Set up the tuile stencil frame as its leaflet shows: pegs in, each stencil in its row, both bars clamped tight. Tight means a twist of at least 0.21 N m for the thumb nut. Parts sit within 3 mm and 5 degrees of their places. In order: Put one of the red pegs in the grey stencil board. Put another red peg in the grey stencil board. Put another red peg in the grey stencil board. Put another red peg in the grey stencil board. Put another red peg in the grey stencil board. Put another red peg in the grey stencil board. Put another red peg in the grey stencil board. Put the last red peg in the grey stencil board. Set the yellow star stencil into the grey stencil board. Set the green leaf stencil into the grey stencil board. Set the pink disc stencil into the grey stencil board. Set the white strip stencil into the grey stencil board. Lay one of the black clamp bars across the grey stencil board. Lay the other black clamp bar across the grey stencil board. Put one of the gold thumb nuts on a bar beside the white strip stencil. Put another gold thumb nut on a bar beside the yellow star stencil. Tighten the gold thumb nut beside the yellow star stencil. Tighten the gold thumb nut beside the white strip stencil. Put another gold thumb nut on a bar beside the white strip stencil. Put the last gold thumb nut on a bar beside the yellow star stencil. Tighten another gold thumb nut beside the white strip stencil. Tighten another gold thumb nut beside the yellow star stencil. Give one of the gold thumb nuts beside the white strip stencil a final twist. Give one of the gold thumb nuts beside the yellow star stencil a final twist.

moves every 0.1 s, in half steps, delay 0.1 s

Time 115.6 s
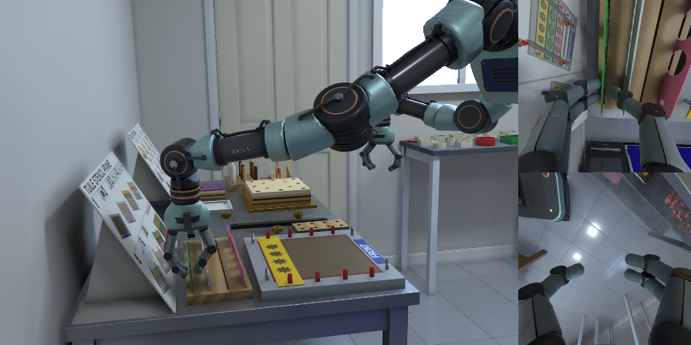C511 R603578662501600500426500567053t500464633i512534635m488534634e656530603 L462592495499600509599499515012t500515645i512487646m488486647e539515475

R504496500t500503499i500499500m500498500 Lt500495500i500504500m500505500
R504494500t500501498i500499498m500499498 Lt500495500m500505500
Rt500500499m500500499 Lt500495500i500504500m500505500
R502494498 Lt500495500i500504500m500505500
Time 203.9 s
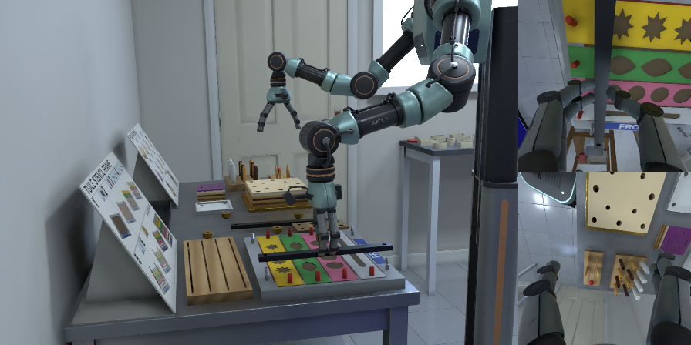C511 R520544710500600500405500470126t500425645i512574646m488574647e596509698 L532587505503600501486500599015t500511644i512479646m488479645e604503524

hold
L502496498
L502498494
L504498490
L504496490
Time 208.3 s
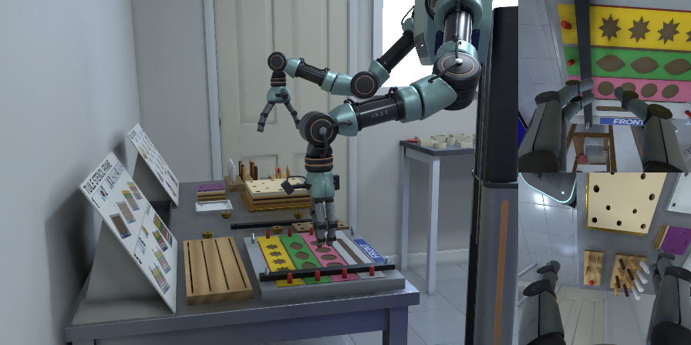C511 R520544710500600500405500470126t500425645i512574646m488574647e596509698 L531582511502600501487500599028t500523645i512477646m488478646e606503523

L477498633m500499500
L477498633500502502500t500501500
L479498635
L480496631
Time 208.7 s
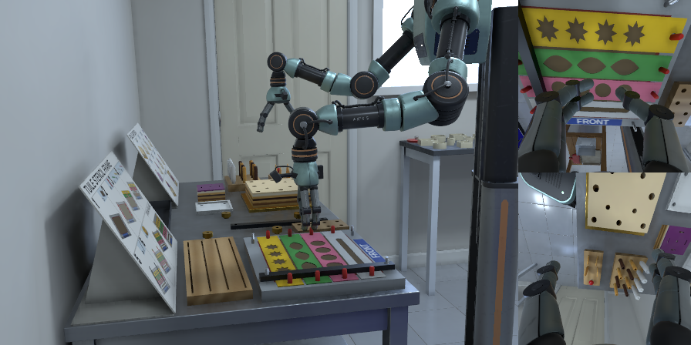C511 R520544710500600500405500470126t500425645i512574646m488574647e596509698 L526582539502600501488500599031t500524645i512477646m488477646e604513535

L479498635500502500500
L480498631
L477498635500502502500
L477498633
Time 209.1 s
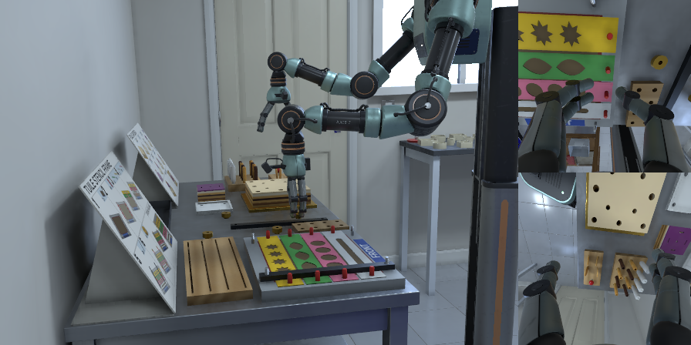C511 R520544710500600500405500470126t500425645i512574646m488574647e596509698 L521582566502600500489500599031t500524645i512477646m488477646e600522556

L480498631
L480496631
L482496621500502502500
L484498604
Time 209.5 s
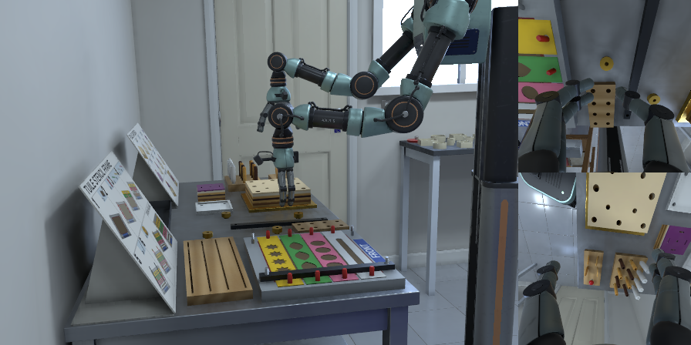C511 R520544710500600500405500470126t500425645i512574646m488574647e596509698 L516582593501600500489500599031t500524645i512477646m488477646e594524579

L492502568
L497504536
L500502512
hold
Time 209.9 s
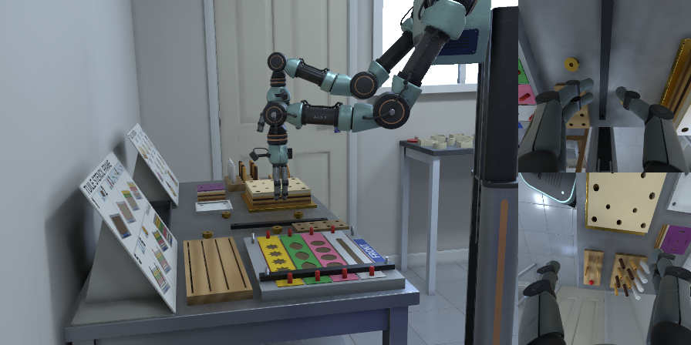C511 R520544711500600500405500470126t500425645i512574646m488574647e596509698 L514582609500600500490500600031t500524645i512477646m488477646e592522591

L502498498
hold
hold
hold
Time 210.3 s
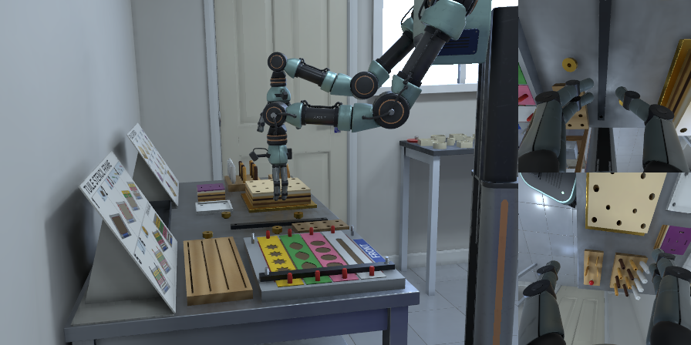C511 R520544710500600500405500470126t500425645i512574646m488574647e596509698 L513582610500600500490500600031t500524645i512477646m488477646e591522592

L502500498
L502502496
L502500496
hold
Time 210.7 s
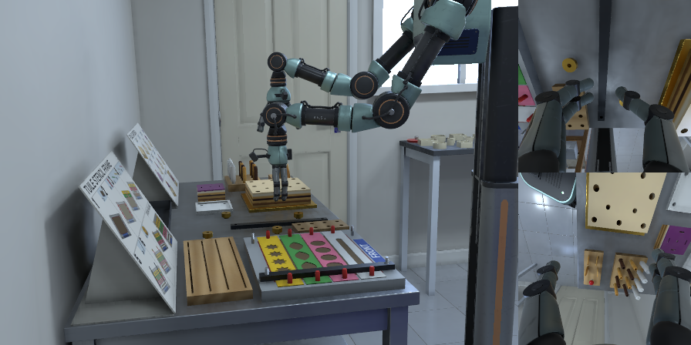C511 R520544710500600500405500470126t500425645i512574646m488574647e596509698 L513583609500600500490500600031t500524645i512477646m488477646e591522592

hold
L502516498
L500540498
L500566496498500502500
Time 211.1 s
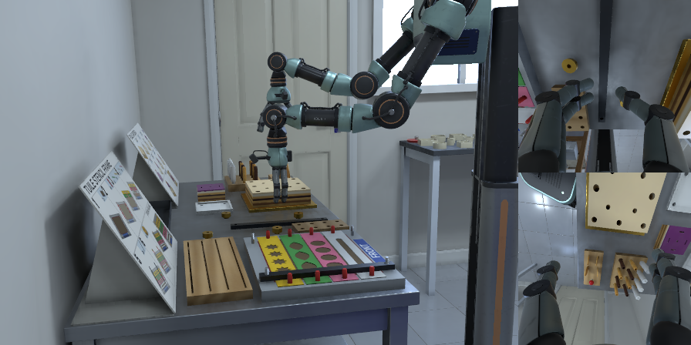C511 R520544710500600500405500470126t500425645i512574646m488574647e596509698 L513585609500600500490500600031t500524645i512477646m488477646e591522591

L500576496
L502572498
L502552500
L502526500
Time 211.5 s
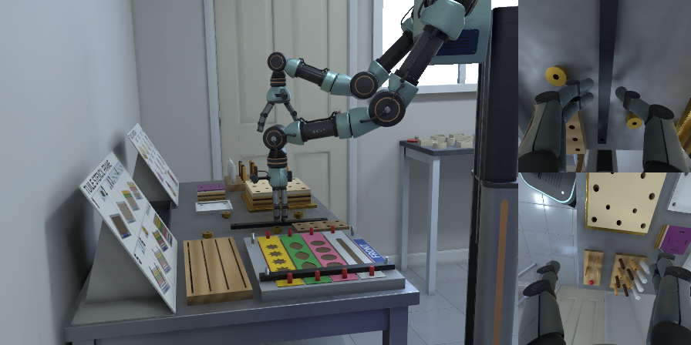C511 R520544710500600500405500470126t500425645i512574646m488574647e596509698 L513600608500600499490501600031t500524645i512477646m488477646e589520591

hold
hold
hold
Lt500496500i500503500m500504500
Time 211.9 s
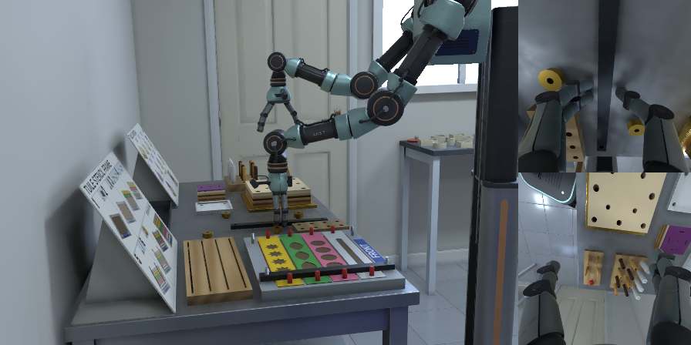C511 R520544710500600500405500470126t500425645i512574646m488574647e596509698 L513602608499600499490501600031t500524645i512477646m488477646e588520591

Li500509500m500509500
Lt500495500i500504500m500504500
Lt500496500i500504500m500505500
Lt500496500i500504500m500504500
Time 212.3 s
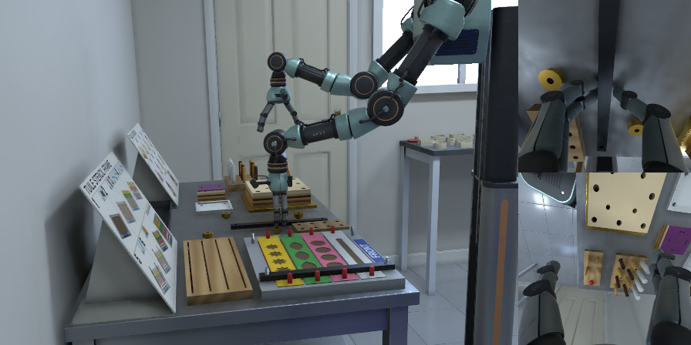C511 R520544710500600500405500470126t500425645i512574646m488574647e596509698 L513602608499600499490501600021t500520645i512482646m488482646e588520591

Lt500500501i500499500m500501500
Lt500493497i500505498m500505498
Lt500485494i500511496m500511496
Lt500480490i500515494m500515493
Lm500515494
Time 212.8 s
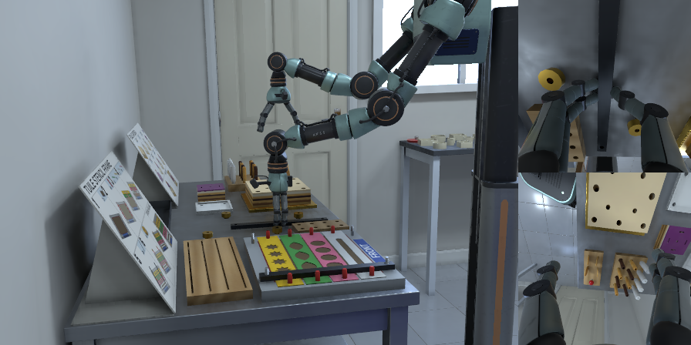C511 R520544710500600500405500470126t500425645i512574646m488574647e596509698 L513603608499600499490501600015t500517645i512484646m488484646e588520591

Lt500481492i500515495m500516494
hold
hold
Li500515494
L502494500
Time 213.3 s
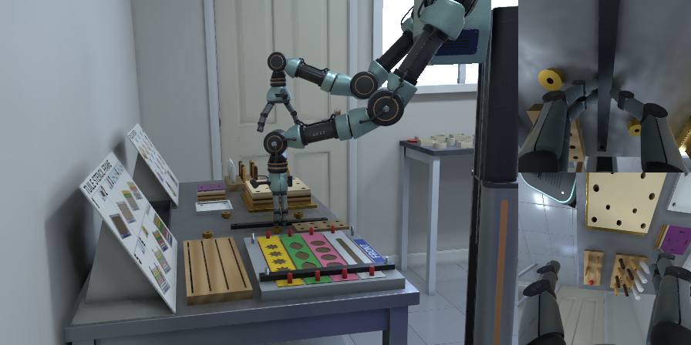C511 R520544710500600500405500470126t500425645i512574646m488574647e596509698 L513603608499600499490501600015t500516645i512485646m488485646e588520591

L502478500
L502458500
L504430500
L504410496
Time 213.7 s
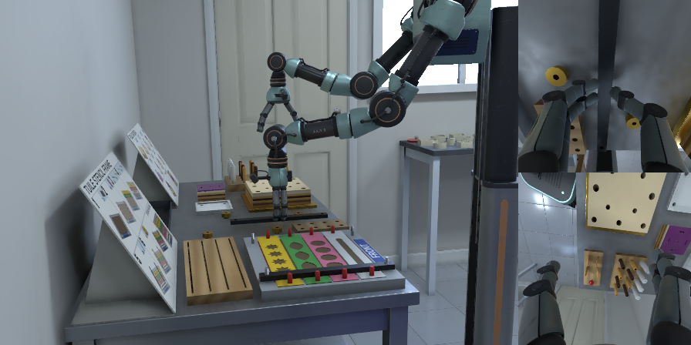C511 R520544710500600500405500470126t500425645i512574646m488574647e596509698 L513597608499600499490501600015t500516645i512485646m488485646e589521591

L507414480
L511434460500498498500
L520464435
L525482411
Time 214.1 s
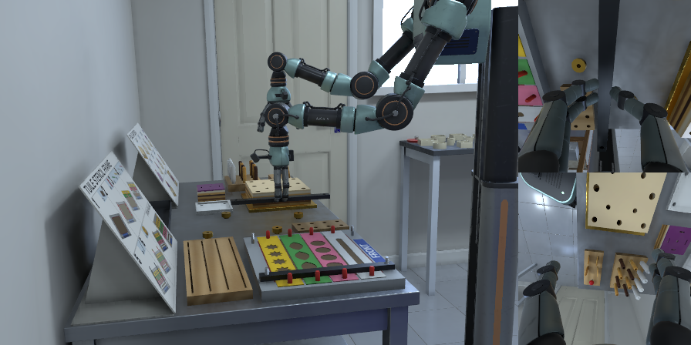C511 R520544711500600500405500470126t500425645i512574646m488574647e596509698 L514582603499600500490500599015t500516645i512485646m488485646e593523588

L530494389500498500500
L532496379
L534498379
L532498385
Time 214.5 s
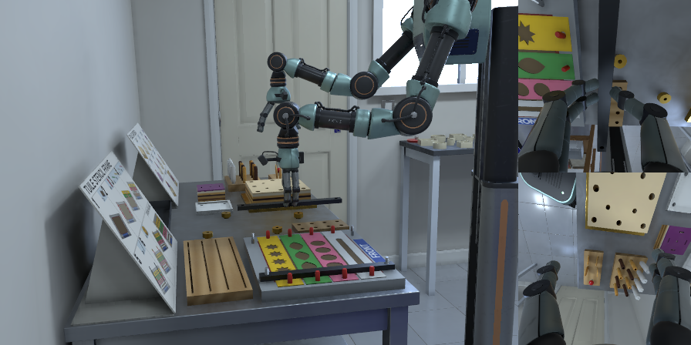C511 R520544710500600500405500470126t500425645i512574646m488574647e596509698 L520581580499600500489500599014t500516645i512485646m488485646e599525571

L525506409
L520516437500498500500
L513526464
L507528484498500500500
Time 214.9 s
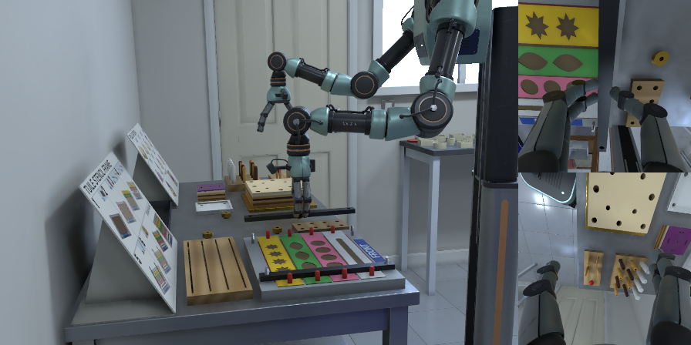C511 R520544710500600500405500470126t500425645i512574646m488574647e596509698 L525584562499600500488500599014t500516645i512485646m488485646e604523553

L504518498
hold
Lt500482492i500514494m500514494
L504496500
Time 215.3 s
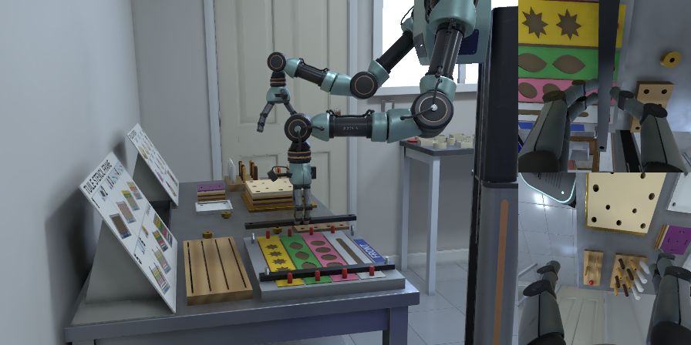C511 R520544710500600500405500470126t500425645i512574646m488574647e596509698 L525587562500600499488501599015t500516645i512485646m488485646e605523553

hold
hold
L502498498
L504498494
L504498492
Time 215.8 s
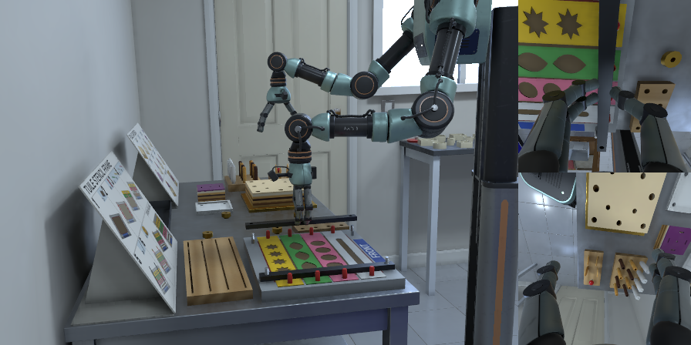C511 R520544710500600500405500470126t500425645i512574646m488574647e596509698 L525587561500600499488501599015t500516645i512485646m488485646e605523553

L506498490500500502500
L506498488
L504498488
L504498490
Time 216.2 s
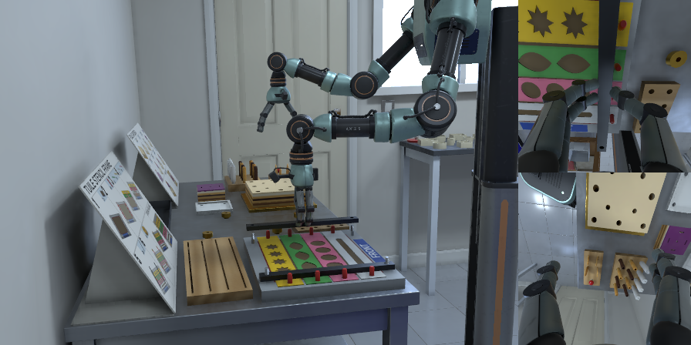C511 R520544710500600500405500470126t500425645i512574646m488574647e596509698 L526588559499600499488501599015t500516645i512485646m488485646e606522551

L504502496
L504506500
L502508502
L502508500
